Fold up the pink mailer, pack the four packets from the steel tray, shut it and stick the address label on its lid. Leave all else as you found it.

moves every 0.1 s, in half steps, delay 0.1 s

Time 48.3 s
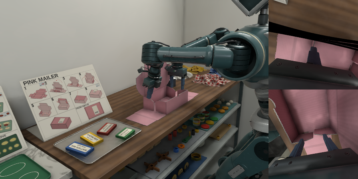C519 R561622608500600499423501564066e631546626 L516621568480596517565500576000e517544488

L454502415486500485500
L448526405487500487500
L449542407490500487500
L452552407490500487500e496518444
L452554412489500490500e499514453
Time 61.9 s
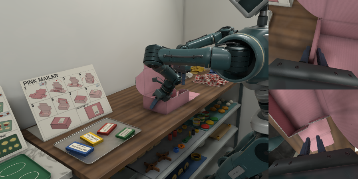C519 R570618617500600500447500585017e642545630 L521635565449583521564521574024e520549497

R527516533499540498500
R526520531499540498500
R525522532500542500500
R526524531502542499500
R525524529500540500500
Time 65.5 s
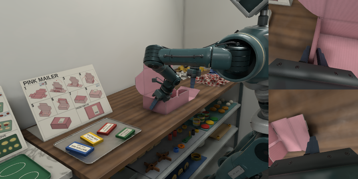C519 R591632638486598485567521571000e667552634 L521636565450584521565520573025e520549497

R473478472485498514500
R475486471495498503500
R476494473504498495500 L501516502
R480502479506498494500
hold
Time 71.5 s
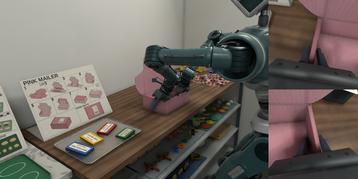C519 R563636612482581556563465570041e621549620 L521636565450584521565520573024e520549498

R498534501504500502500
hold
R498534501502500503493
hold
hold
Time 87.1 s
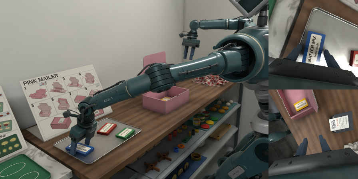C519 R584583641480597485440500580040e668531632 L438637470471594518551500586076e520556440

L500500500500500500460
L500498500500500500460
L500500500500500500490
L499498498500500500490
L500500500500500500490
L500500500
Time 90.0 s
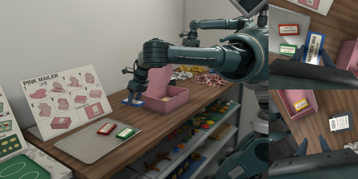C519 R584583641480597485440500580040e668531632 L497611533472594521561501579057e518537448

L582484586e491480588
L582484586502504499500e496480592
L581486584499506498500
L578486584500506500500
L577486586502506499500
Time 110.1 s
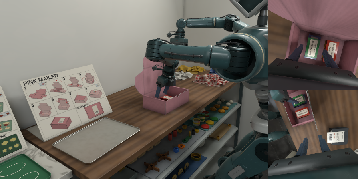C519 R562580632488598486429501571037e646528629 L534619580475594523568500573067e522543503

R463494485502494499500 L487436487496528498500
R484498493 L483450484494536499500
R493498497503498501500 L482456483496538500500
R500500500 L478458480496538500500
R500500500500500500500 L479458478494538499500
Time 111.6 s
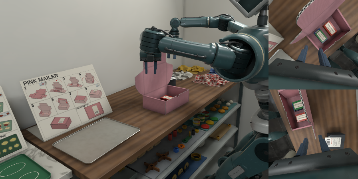C519 R555578629489599487427501568037e636527625 L519583566501597524599503486036e517531478

L462474500494538499500
L459482506494538499500
L461488513496540500500
L458496516496540500500
L459500521496538500500e513500551
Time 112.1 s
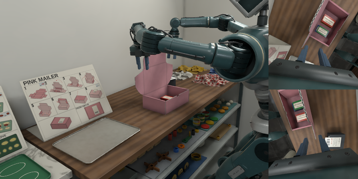C519 R555578629489599487427501568037e636527625 L509578567509598518588501452036e517531483

L459502521497536499500
L470500516497528499500
L483502511498516501500
L492502505498508501500
hold
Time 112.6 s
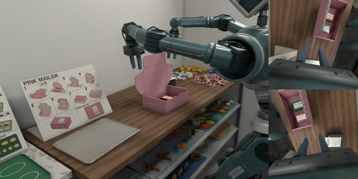C519 R555578630489599487427501568037e636527625 L501578572513598512574499433036e520533495

hold
hold
R493518504495500496500 L495516508497500495500
R485536507492500491500 L493534516493500493500
R486550504 L498548515493500493500
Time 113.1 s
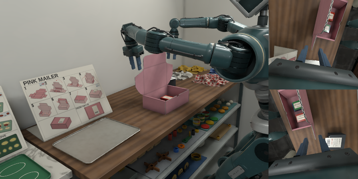C519 R555580630491598485427504568037e634527625 L500580572515598510574496432036e521533497

R492548495 L505550508
R497546492 L509548504
R497546492e497514502 L508546502
R498530497 L504530502
R498512497
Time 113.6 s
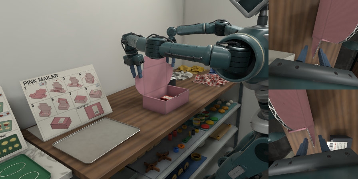C519 R553593629493598483427506568037e630534624 L502592575517598508573493432036e522540501

R502500499
R500500500500500500464 L500500500500500500464
hold
R500500500
hold
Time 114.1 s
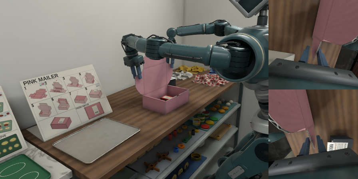C519 R552593629493598483427506568020e630534624 L502593575517598508573493433022e522541501

hold
hold
hold
hold
R502500496500514500500 L505500497498484501500
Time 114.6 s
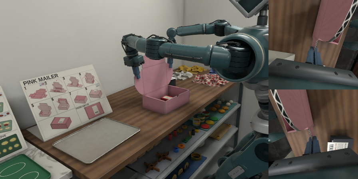C519 R553593629493598483427507568002e630534624 L502593575517598508573493432002e522541501

R506498491502530499500 L507500493498470501500
R508498490502536499500 L512500493498462501500e490486473
R505498490502538499500 L510500494497462499500
R505500490502538499500 L511500495496462500500
R505498490502538499500 L511498495496462500500
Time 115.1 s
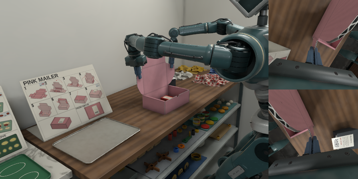C519 R554593627491599487448506585002e633532625 L504593573512599511589494455002e520538496

R504498488502538499500e512482500 L511498495496462500500
R504498488502538499500 L512498497496462500500
R503500489502538499500 L512498497496462500500
R502500487502538499500 L513498499497462502500
R500500488502538499500 L513498499498462501500e500484496
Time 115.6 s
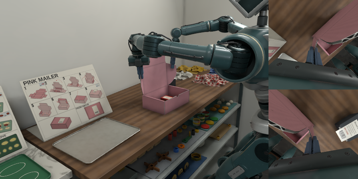C519 R555593624489599492479506598002e636529626 L507592572507599513599495487002e519537492

R500498488503538501500 L512498500497462499500
R500500488502536499500 L513498502497462499500
R500500488502536499500 L513500502497462499500
R499500487502538499500e495482492 L513498502496462500500
R497500488502538499500 L514498503496462500500
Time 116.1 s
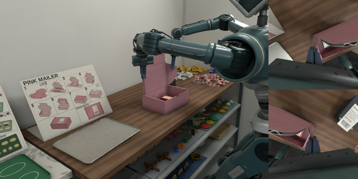C519 R556593621488599497512504599002e636526625 L510592572501599513598496521002e519534491

R497500488503538498500 L512498504497462499500
R495500489504538500500 L512500504497462499500
R495500489504538500500 L512498504497462499500e507484512
R494500490502538499500 L512498504497462499500
R495500492502538499500 L511498507497462499500
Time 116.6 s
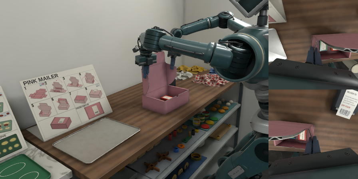C519 R555593617490599503544502590002e634522622 L513592574495599511585498552002e520531493

R495500492504538500500 L510498508497462499500
R492500491504538500500e482484483 L510498508497462499500
R494500490506536501500e485482483 L510498505499466503500
R504504488512524511500e506474491 L514502496508476509500
R517510482520508521500e529470501 L521508485517490520500
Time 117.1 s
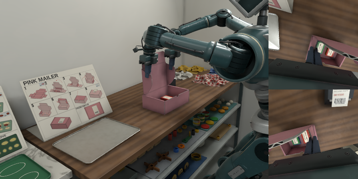C519 R553593615492599509571500571002e630519619 L516592575490599508565501576002e522529497

R527514479526502526500e536474506 L526512477523498526500
R528516478526500526500e534488509 L523514476523500526500
R525518480526500526500e526502512 L522516479523500526500
R522522479526500526500e517514516 L522518479523498526500
R522524479523502526500e508526516 L522520479523498526500
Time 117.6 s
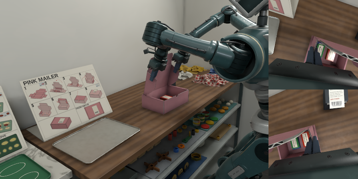C519 R559596610469590530571501570002e637514620 L522596570468590528564499577002e520525486

R522526479523502526500e501534516 L521522480523500526500
R520530483523500526500 L517526482521500527500
R518530484523500526500 L516528483521498527500e495522510
R517532485523500526500e474550507 L515528486523498526500e494532518
R517532485524500527500e471572511 L515530486524498527500e498542523
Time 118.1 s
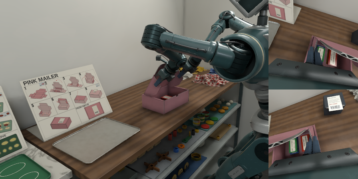C519 R564603605450572548571502571002e637522624 L527603565449572546565497576002e519528484

R513534487524500527500e473584510 L513532487522498528500
R511534488524500527500e473590505 L511534488522498528500e495570526
R510534489524500527500e478598502 L508536490524498527500e496590519
R511534491524500527500 L506536491524498527500
R509536492524500527500e486598492 L506536494522498528500e505596511
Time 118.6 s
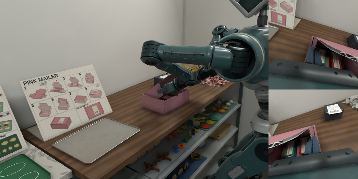C519 R567611602435546561570503571002e630542625 L530611562434546560566495575002e517543489

R506534494523500526500e494594490 L504532495521498527500e508594505
R504524495515500517500e500564493 L502522496513498518500e507566500
hold
hold
R500500500499498498500 L498498501497496499500
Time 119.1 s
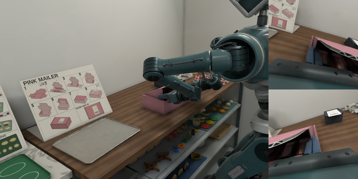C519 R568617601430528566570504571002e628560623 L531616561429528565566495575002e518560490

R498490501492500491500e523490514 L495488503489496490500e492486486
R498476504483500480500e541478524 L492474505481498481500
R494468506477500474500 L490466506477498474500
R494466509474500474500 L488464507476496473500
R490466511474500474500 L487464510474496474500
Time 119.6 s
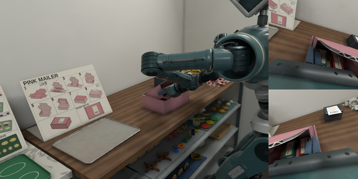C519 R567611602436546562571503571002e634555627 L530611562435546560566496575002e516554486

R489466512474500474500 L486464511474498474500
R489472512476500477500e523450507 L486468511478498476500e501448490
R489478509482500483500e518464506 L487476510484498482500
R494490506490500492500e512482504 L492486505492498491500
R498496501496500498500 L497494502
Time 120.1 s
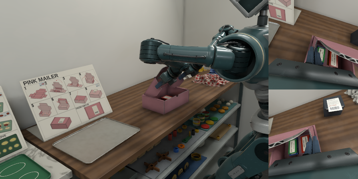C519 R565604604448569550571502570002e640542630 L528604565447570548565497576002e515541481

R500500500
hold
R500500500500500500524 L498500501501498502524
hold
hold
L502500499
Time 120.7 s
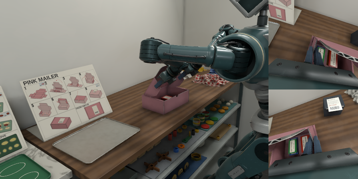C519 R565604604448569550571502571012e641542630 L527603565447570548564497576012e515540481

hold
hold
R502496499 L503498498
R517482485501500502500 L518482484501500502500
R534466472502500503500 L534464472503500505540
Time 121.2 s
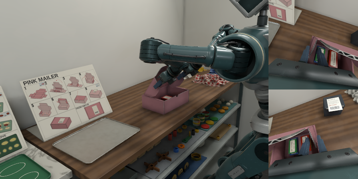C519 R565604604448569550571502570026e641542630 L528603565447570548564497577026e516540481

R542458474502496499500 L540458470501502509540
R539464490497492492500 L537462480497506514540
R533472512494484483500 L531470490489510521535e513468536
R531476528490480476500 L528474499485512528500
R529478536487478471500 L526476505482514532500
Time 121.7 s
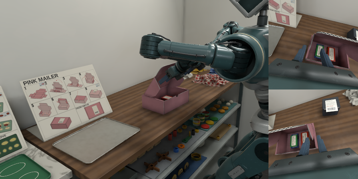C519 R574595601448572546566500575026e649537631 L536594559442565549567505574053e517535483

R526480538487476471500 L525476506481514533500
R520482537489474474500 L522478505480514532500
R511484536492472479500e546486498 L522476505481514530500
R497488533498466485500 L525476506481514530500
R486494530501462490500 L525476506482514532500e534466552
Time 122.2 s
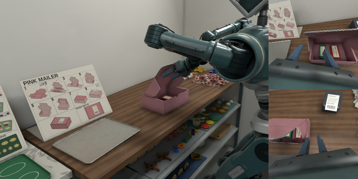C519 R580590610459587527548495588026e667532632 L542588560430554547570537561070e523528497

R480498529501460494500 L526478507482516532500e538466549
R476498529502460496500 L526476507481516530500e548456548
R476498529502460496500 L526476507481514530500e557446547
R476498529502460496500 L526474507482514532500e569438547
R476498529502460496500 L524468509482514532500e570438537
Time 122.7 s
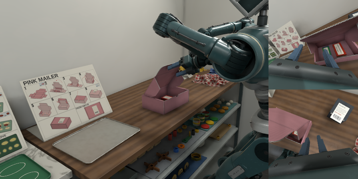C519 R575589617457589514514492599026e670533632 L548582561423541549563564544070e534517510

R475498528502460496500 L522462512482516532500e560448524
R475498528502460496500 L517454516481516530500e547456508
R472500527502460496540 L513446520481514530500
R462506526503460501540 L512438523482514532500
R450514526505462504540 L510436524484516531500
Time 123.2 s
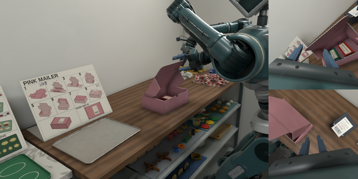C519 R568589625459591500478491597028e666534633 L553572565420527554545586524070e548504515

R435520524508464509540 L509436525484516531500
R424526519508464514535 L507438526485514533500
R417530518508464516500 L502446529484514531500e533462482
R416532520508464516500 L493460535486514527500e524470482
R415534515511464517500 L480478540489510521500e513486490
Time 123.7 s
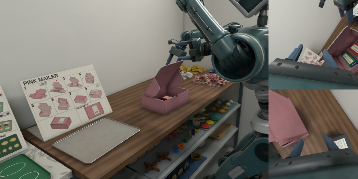C519 R551594630453588489449483584073e652541633 L555556571422513562521598506070e556493510

R414536506511466517530 L469494545492508514500e501502502
R416538491507472515500 L461504548494506513500e496508509
R420542474504480514500 L460508546495506510500e496512512
R424548453501488513500 L470508535495504508500
R425550440500494512500 L482504521496502505500
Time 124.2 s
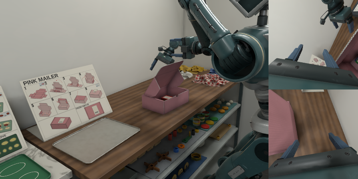C519 R530604630446582481432470567108e633551627 L547554583426506566506600498070e558492511

R430552437499496510500e439534463 L494502509499502503500
R436554443500496507500e443532458
R446558456
R456556466
R470542481
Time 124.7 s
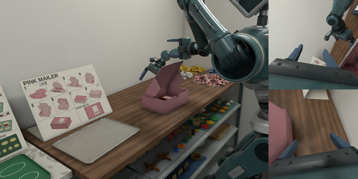C519 R512618616441578477431466564110e618561617 L545555586426505567504600497070e557493511

R481526488
R491510496
hold
hold
hold
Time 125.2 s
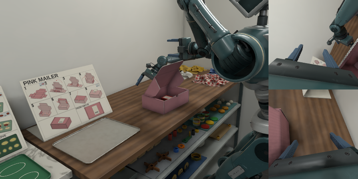C519 R508624613441577478431466564110e612565611 L545555586426505567504600497070e557493511

R506500499 L502510496
R512500497500504500500 L504520495500502500500
R516500495498506501500 L506528494500504500500
R515500493 L506528494500504500500
R510500496500502500500 L505526492500504500500
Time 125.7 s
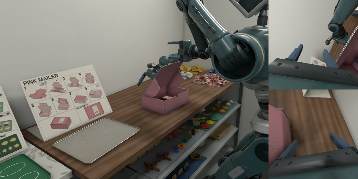C519 R510624612440577479433466566110e615565613 L546559585428505569504600497070e557495513

R503500498 L503524493498504501500
L504516495
L504508495
L513516487
L522530479e510514524
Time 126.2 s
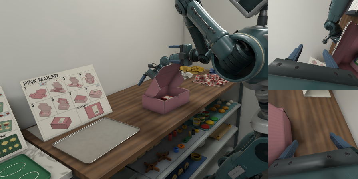C519 R511624612440577479433466566110e617564615 L547563583429505570503600496069e556498516

L522538479e511520529
L515534486e507524526
L510536489
L509534492e490534522
L506532494e483538518
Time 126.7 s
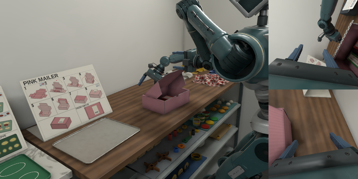C519 R511624612440577479433466566110e617564615 L552571579429505570503600496069e558503522

L502528496e482534513
L499526498e490528514
L500524500
L498528501497500495500
L499534503492500491500
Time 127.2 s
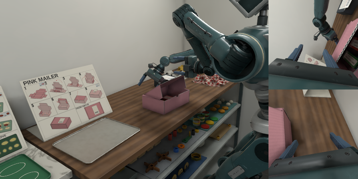C519 R511624612440577479433466566110e617564615 L552578578429506570504600495069e555511526

L496544505486500485500e472522494
L493550507481500481500e456528485
L486550511478500476500
L483546515475500475500
L483540518476502477500
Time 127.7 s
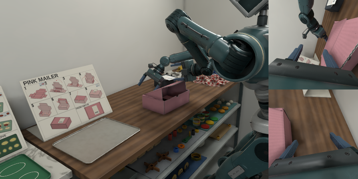C519 R511624612440577479433466566110e617564615 L550590580431528567520596480069e547516523

L484534517480502479500
L487520510489500486500
hold
L495502503
hold
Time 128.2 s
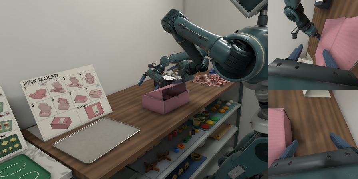C519 R511624612440577479433466566110e617564615 L548595582437545563532589469069e542516518

L495502503500500500496
L497510502494500494500
L497518502484500486493
L495520503478500480500
L495516503475500475490e489484474
L497516499474498474500
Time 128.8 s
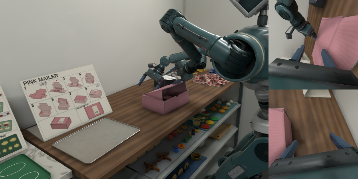C519 R511624612440577479433466566110e617564615 L548598582442557558540582460058e540515516

L501516497474500474487
L506518491479500478500
L511518491485500483500
L513524490494500494500
L513532490502500503500
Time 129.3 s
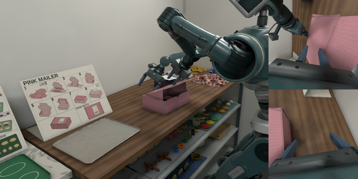C519 R511624611440577479433466566110e617564615 L549602581455577544555563446036e537513511

L511536488508500509500
L510534489512500511500
L511534491511500510500e508526528
L509534492507500507500e509526525
L506522494505500504500e505518516
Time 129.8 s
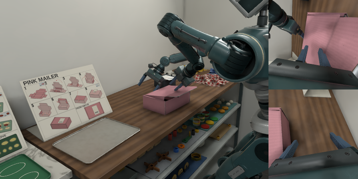C519 R511624612440577479433466566110e617564615 L552611579450571549551570450035e538520517

hold
L502500499500500500500
hold
L503500498500500500508
L513490483
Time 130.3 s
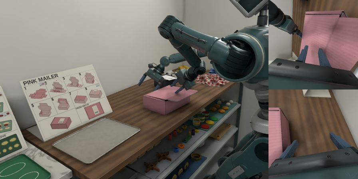C519 R511624612440577479433466566110e617564615 L552613578449569551549572451036e539522519

L528482466499500498510
L534474460
L533478463501498502510
L518508477506498506500
L506540494509500511511e519538538
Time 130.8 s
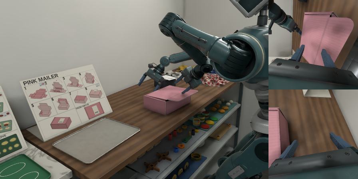C519 R511624612440577479433466566110e617564615 L559609570448569551549573452060e539519518

L493546507510500513500e516544537
L492530510509500511507e511534526
L497506502506500506500e506510510
L509484492503500501506
L515470486500500500500
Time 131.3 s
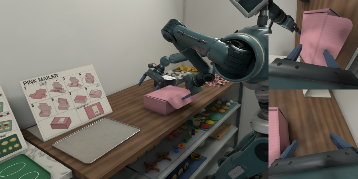C519 R511624612440577479433466566110e617564615 L559614570443560556543580458078e543526524

L517466485500500500505
L513458487
L510454489501500502505
L507452493
L507452493501500502506e506462482
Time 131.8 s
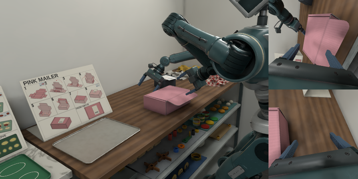C519 R511624612440577479433466566110e617564615 L562605566443560556543580458090e543519522

L505452497504500502500e508462483
L503454498505500504504
L500454500
L500456500502500503500
L500472500
